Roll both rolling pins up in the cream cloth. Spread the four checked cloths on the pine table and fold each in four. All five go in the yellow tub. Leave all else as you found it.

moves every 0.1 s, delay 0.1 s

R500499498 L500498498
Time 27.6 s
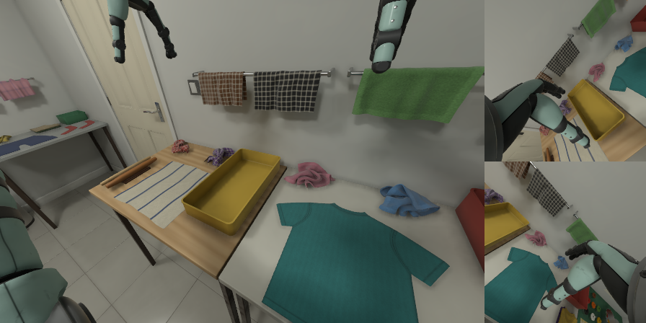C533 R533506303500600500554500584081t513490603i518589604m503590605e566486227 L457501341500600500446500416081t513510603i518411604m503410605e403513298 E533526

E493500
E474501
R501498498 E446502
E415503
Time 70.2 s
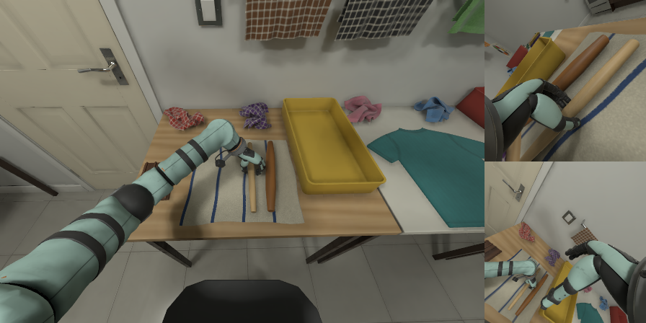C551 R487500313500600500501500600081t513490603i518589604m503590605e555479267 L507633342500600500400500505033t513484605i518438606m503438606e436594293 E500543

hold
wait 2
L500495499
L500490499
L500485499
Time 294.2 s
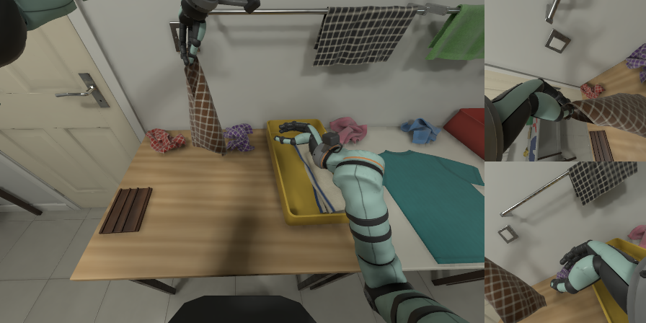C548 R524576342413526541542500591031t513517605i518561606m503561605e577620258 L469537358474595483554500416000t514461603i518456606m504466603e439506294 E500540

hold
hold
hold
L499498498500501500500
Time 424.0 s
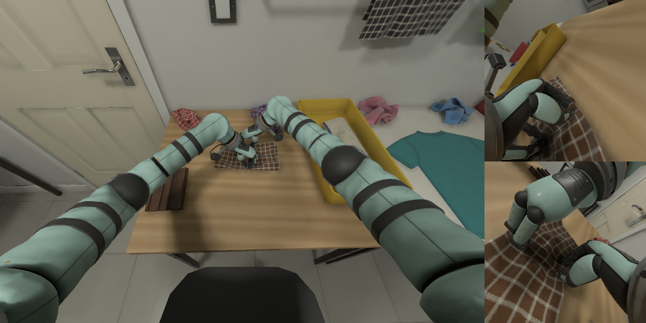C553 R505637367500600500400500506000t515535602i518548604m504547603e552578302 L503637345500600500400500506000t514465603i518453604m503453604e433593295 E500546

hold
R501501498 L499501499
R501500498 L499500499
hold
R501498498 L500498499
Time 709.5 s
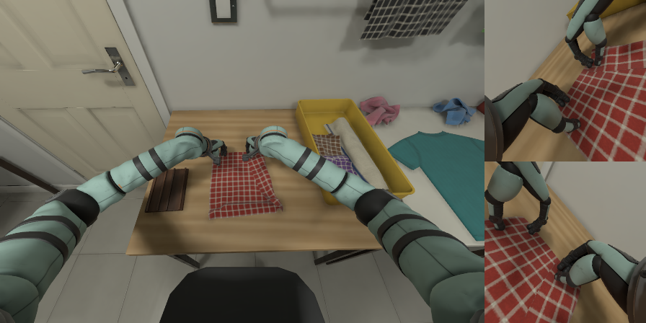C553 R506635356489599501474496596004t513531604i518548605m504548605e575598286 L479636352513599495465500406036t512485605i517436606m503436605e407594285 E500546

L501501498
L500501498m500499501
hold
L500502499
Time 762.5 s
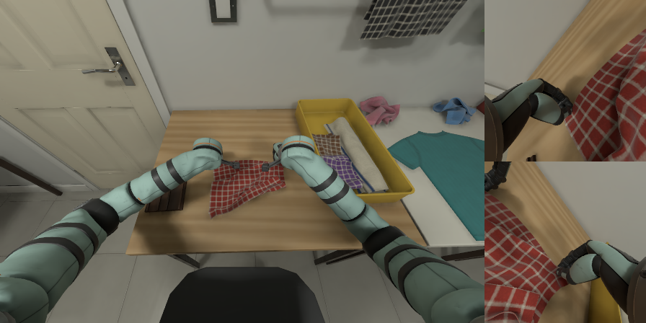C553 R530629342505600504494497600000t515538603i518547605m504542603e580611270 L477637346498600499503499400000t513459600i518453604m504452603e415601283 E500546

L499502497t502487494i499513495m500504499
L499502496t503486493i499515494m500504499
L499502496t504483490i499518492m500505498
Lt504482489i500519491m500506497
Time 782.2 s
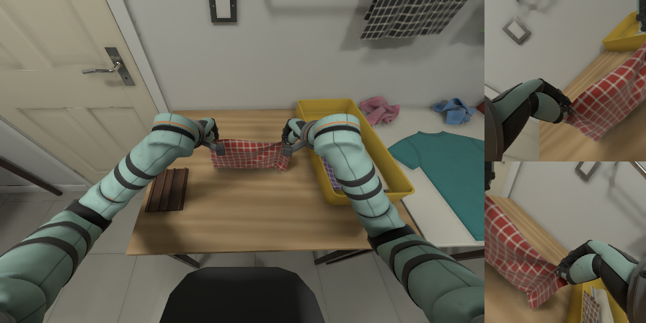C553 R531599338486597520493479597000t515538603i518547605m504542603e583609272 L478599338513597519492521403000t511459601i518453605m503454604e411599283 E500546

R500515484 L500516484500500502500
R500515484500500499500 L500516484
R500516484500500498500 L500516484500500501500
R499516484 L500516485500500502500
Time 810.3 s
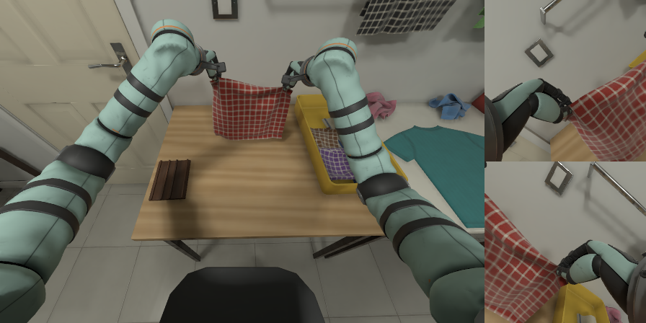C553 R533577376482594530502470595000t515539603i518547605m504542603e575589293 L480571377520594528494530405000t511459601i519454605m503454605e420574301 E500546

hold
hold
hold
R500499499
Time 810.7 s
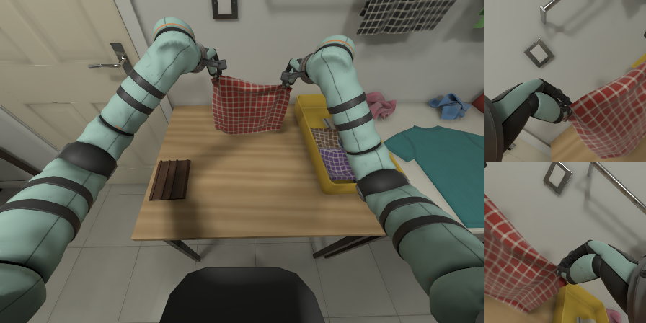C553 R533577379482594531502469595000t515539603i518547605m504542603e574588294 L480571379520594529494530405000t511459601i519454605m503454605e421573302 E500546

hold
hold
L500498499
hold
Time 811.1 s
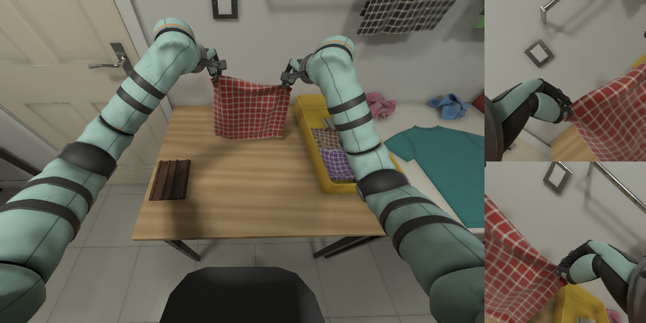C553 R533577379482594531502469595000t515539603i518547605m504542603e574588294 L480571379520594529494530405000t511459601i519454605m503454605e421573301 E500546

hold
R500498499 B507500500
B518500499
B525499499
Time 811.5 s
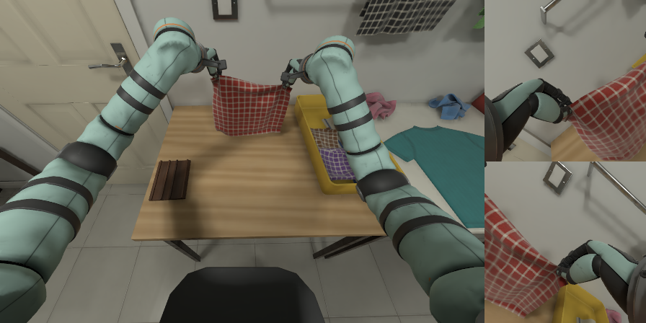C553 R533577379482593531502469595000t515539603i518547605m504542603e574588295 L480571380520594529494531405000t511459601i519454605m503454605e421573303 E500546

B523499499
B513500499
hold
hold
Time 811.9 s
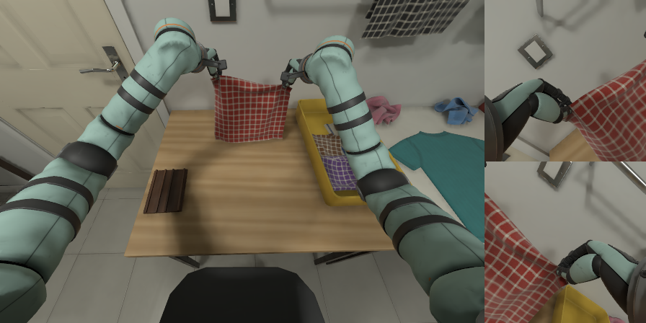C554 R533579378482594529502470596000t515539603i518547605m504542603e574587291 L480572379520594528494529405000t511459601i519454605m503454605e421573298 E500546

hold
hold
hold
hold
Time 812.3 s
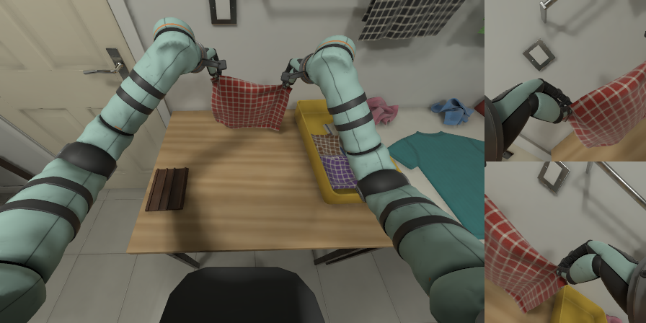C553 R533577379482593531502469595000t515539603i518547605m504542603e575588296 L480570380520593529494531405000t511459601i519454605m503454605e421573303 E500546

hold
hold
hold
hold
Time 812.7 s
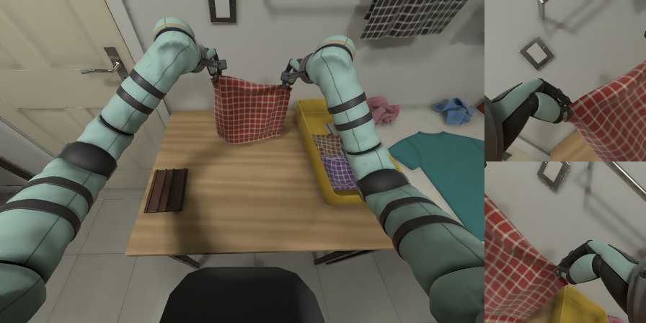C554 R533577379482594531502469595000t515539603i518547605m504542603e574587293 L480571379520594529494530405000t511459601i519454605m503454605e421573301 E500546

hold
hold
hold
hold
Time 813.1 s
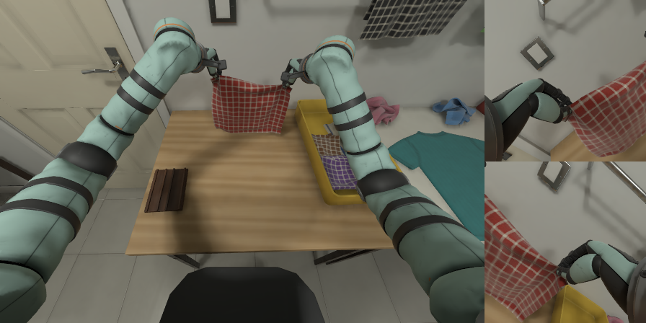C553 R533577379482594531502469595000t515539603i518547605m504542603e574587294 L480571379520594529494530405000t511459601i519454605m503454605e421573302 E500546

hold
hold
hold
hold
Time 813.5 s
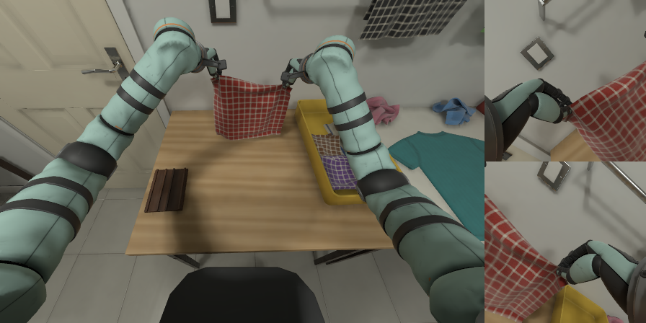C553 R533577379482594531502469595000t515539603i518547605m504542603e574588294 L480571379520594529494530405000t511459601i519454605m503454605e421573302 E500546

hold
hold
hold
hold
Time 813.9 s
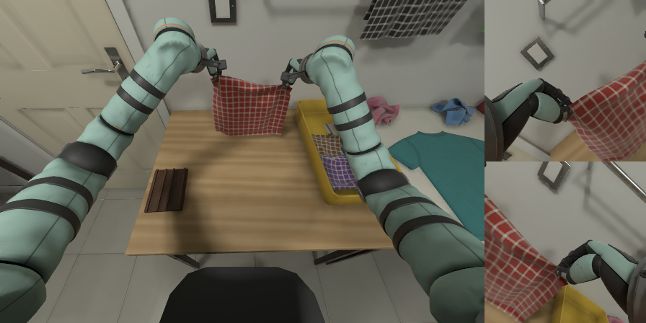C553 R533577379482594531502469595000t515539603i518547605m504542603e574587294 L480571379520594529494530405000t511459601i519454605m503454605e421573301 E500546

hold
hold
hold
hold
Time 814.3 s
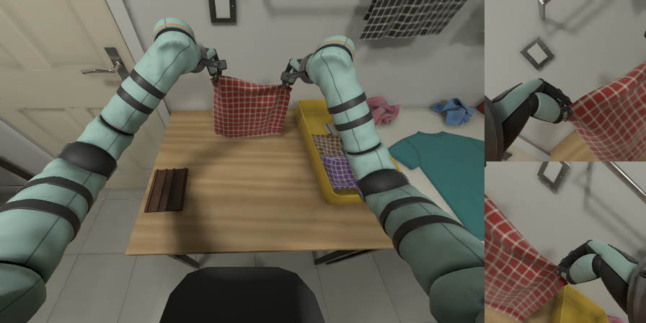C553 R533577379482594531502469595000t515539603i518547605m504542603e574587294 L480571379520594529494530405000t511459601i519454605m503454605e421573302 E500546

hold
hold
hold
hold
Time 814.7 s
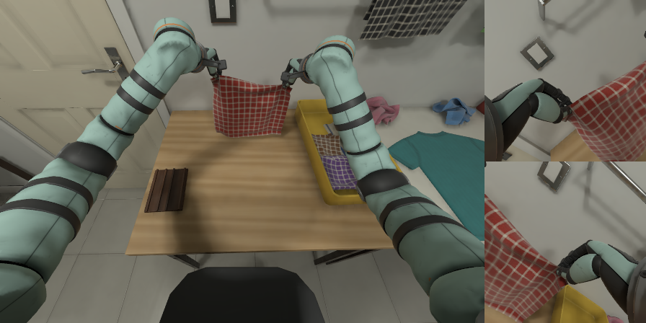C553 R533577379482594531502469595000t515539603i518547605m504542603e574587294 L480571379520594529494530405000t511459601i519454605m503454605e421573302 E500546

hold
hold
hold
hold
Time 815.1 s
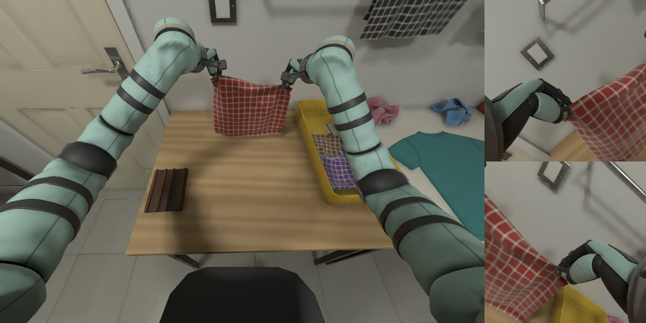C553 R533577379482594531502469595000t515539603i518547605m504542603e574587294 L480571379520594529494530405000t511459601i519454605m503454605e421573302 E500546

hold
hold
hold
hold
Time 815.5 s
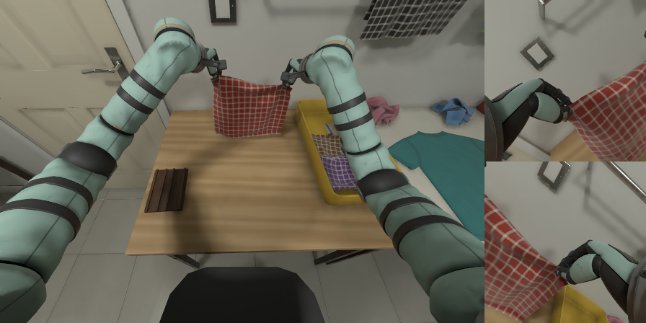C553 R533577379482594531502469595000t515539603i518547605m504542603e574587294 L480571379520594529494530405000t511459601i519454605m503454605e421573302 E500546

hold
hold
R500499507 L500499507
R500500516 L499501516
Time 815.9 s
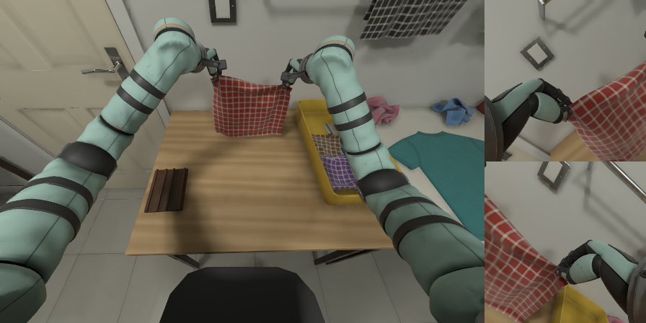C553 R533577379482594531502469595000t515539603i518547605m504542603e574587294 L480571379520594529494530405000t511459601i519454605m503454605e421573302 E500546

R500504519 L499504519
R499508517500499500500 L500508516
R499513507 L500513506
R500516496 L500516496
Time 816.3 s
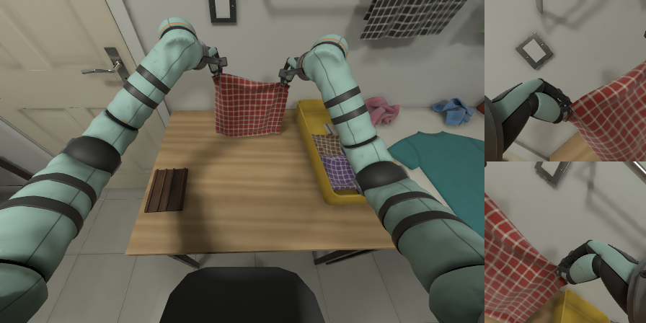C553 R533580387482594530501470595000t515539603i518547605m504542603e573584296 L480574387520594528494530405000t511459601i519454605m503454605e424571303 E500546

R500516488 L500515488
R500513484 L500512483
R500509481 L499509478
R500505478 L499506475500501500500
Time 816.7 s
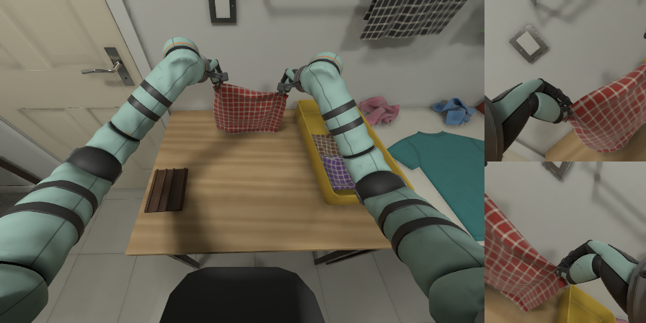C553 R533587383482594530501469595000t515539603i518547605m504542603e574590292 L480581384520594529494531405000t511459601i519454605m503454605e422577300 E500546

R500505477 L500506475
R500506478500500500500 L500507476500501500500
R499508479 L500509477500501501500
R499511480501500499500 L500512478500501501500
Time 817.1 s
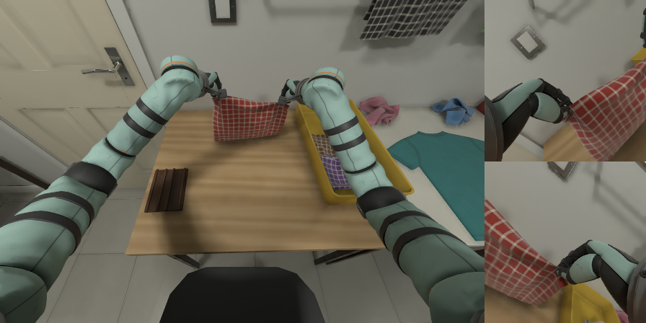C553 R533591374482594531501469595000t515539603i518547605m504542603e577597287 L480585373521593529493531405000t511459601i519454605m503454605e417584296 E500546

R500513482 L500513479501501501500
R500513482501500499500 L500514480501501501500
R500513483 L501515481501501501500
R500514483501500499500 L500515482
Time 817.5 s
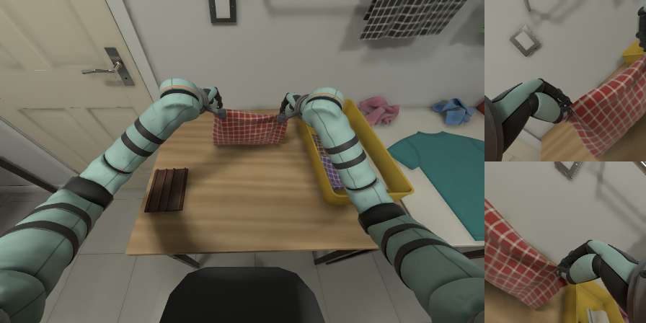C553 R533597366484593532501467595000t515539603i518547605m504542603e579603280 L480591364519593530491532406000t511459601i519454605m503454605e414590291 E500546

R500515484 L500516482500501501500e492509489
R499515484500500499500 L500517483501502501500
R500516484500500499500 L500517483
R500516485500500499500 L500517483500501501500
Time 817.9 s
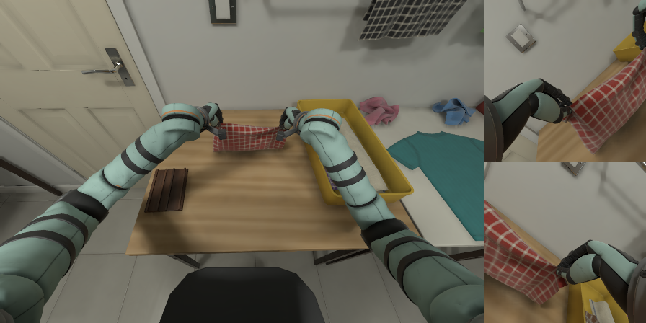C553 R533604359485593533501466594000t515539603i518547605m504542603e580609273 L480599357519593532489534407000t511459601i519454605m503454605e410595286 E500546

R500516485500500499500 L500517483500501501500
R500515484500500499500 L501517483500501501500
R499514484501500498500e507507486 L500516483500501501500
R499515484 L500516482500501501500
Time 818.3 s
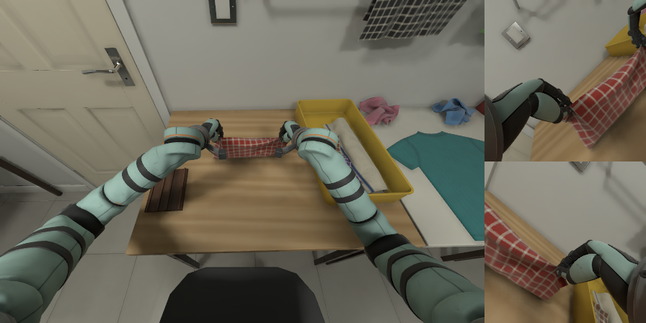C553 R533612353486593533500466594000t515539603i518547605m504542603e582613266 L480607350518593532487534407000t511459601i519454605m502453605e408601280 E500546

R500515483500500499500 L500516482500501502500
R500514483 L500515482501501502500
R500514483500499498500 L500515482501501501500
R500514483 L500516481500501501500e494506488
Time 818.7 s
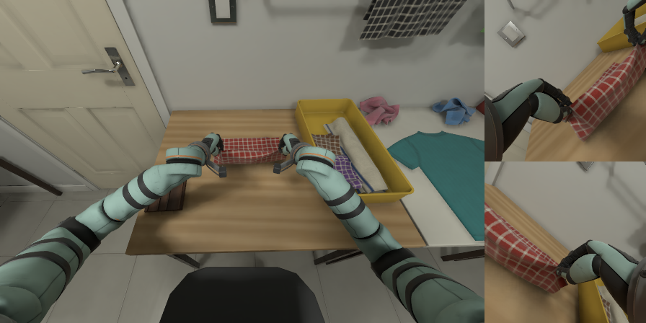C553 R532619346488593534500466594000t515539603i518547605m504542603e584616258 L480615342516593532485534407000t511459601i519454605m502453605e406605273 E500546

R499513483500500498500 L500515481500501502500e495505488
R500512482 L500514481500501502500e496506487
R500511482500500499500 L501513480500501502500
R500510482499500498500 L501513480500501502500
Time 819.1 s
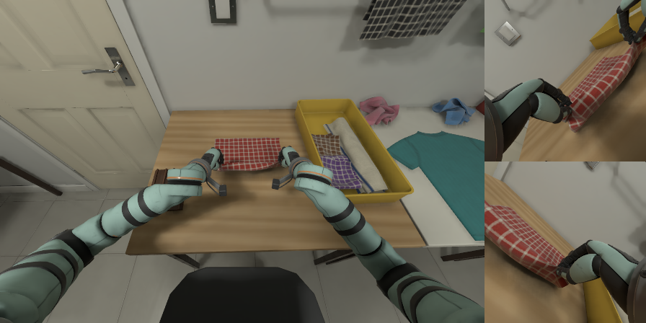C553 R532625338491594534498466594000t515539603i518547605m504542603e585619251 L480622334515594532483534408000t511459601i519454605m502453605e404608267 E500546

R500509481499500498500 L501512479499501502500
R499508480499500498500 L500512479498501502500
R500508480498500498500 L500511478498501502500
R500506480498500498500 L500509478498501502500
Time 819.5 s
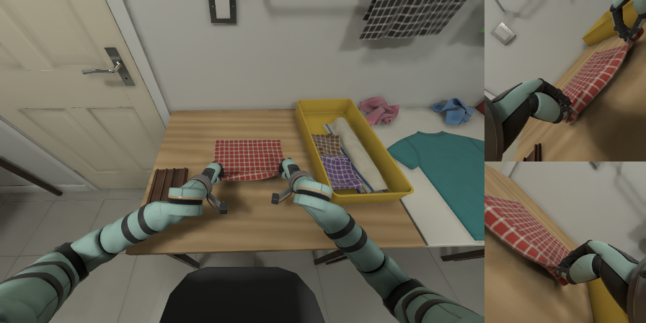C553 R532630330494594533497467594000t515539603i518547605m504542603e585621244 L480628325512594531481533408000t511459601i519454605m502453605e403612261 E500546

R500505479497500498500e503501487 L500508478498501502500e497503489
R499505478497500498500 L500507477498501502500
R500504477497500498500 L500505477497501503500
R500503477496500498500 L501504477497501503500
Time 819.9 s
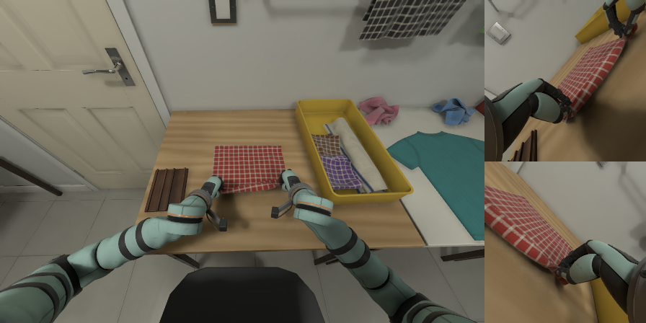C553 R532633321496596529497470595000t515539603i518547605m504542603e586622237 L480633315510595528478530407000t511459601i519454605m502453605e402614255 E500546

R500501481496500498500 L501503481497501502500
R500500487 L500502486497501502500
R500500493 L500500492
R500499498499500500500
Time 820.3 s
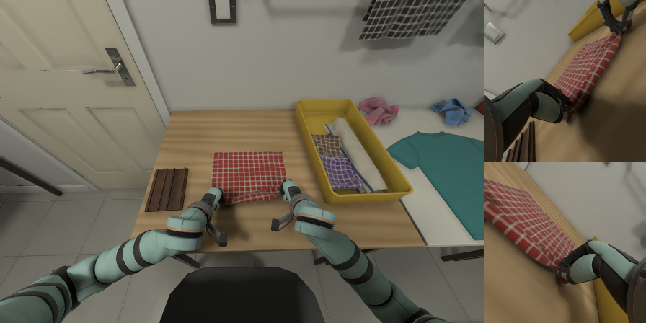C553 R532635313499597525496475597000t515539603i518547605m504542603e585623231 L480635307506597524476524406000t511459601i519454605m502453605e403616250 E500546

hold
hold
hold
R500498498499499500500 L500498499499500500500
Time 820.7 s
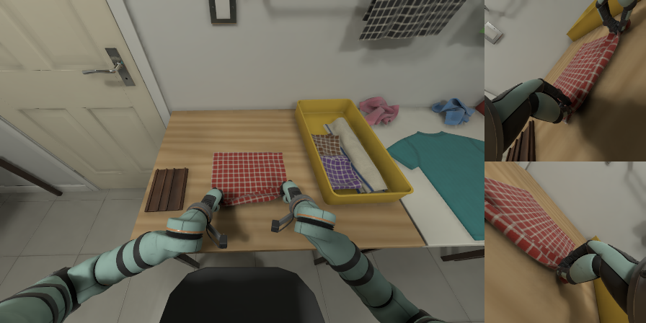C553 R532635313499597524496476597000t515539603i518547605m504542603e585623231 L480635307506597523476524406000t511459601i519454605m502453605e403616250 E500546

R500496498497499500500t501519490i499483492m500496498 L500497500497500501500t505484491i498515492m501508496
R500494501495500499500t499500499i500497498m499505501 L500495501495500501500t503502500i499502498m501498499e504500508
R500492503494500499500t498493502i500501500m499506502 L499493502494499501500t502510503i499498500m501498500
R500491504495500500500t498485502i501507500m499512502 L498492503495499501500t502518503i500491500m501492500
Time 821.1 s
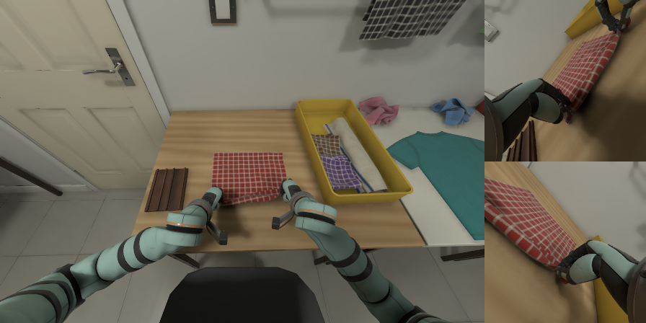C553 R532633313499598519495481598000t515538603i517548605m504544604e583623233 L479633307505598518476518405000t510460601i518453605m503451605e404616252 E500546

R499491504495499500500t498489502i500503500m500506501 L498492502496499501500t503515504i500495501m501497501
R500492505495499499500t499489501i500507500m500507500 L499493502496498501500t501513501i500492500m500493500
R500494505496499500500t500497500i500501500m500501500 L498494503496497501500t500504500i500498500m500498500
R500496506497499500500t500494500i500506500m500506500e497499512 L498496503496497501500t500504500i500495500m500495500
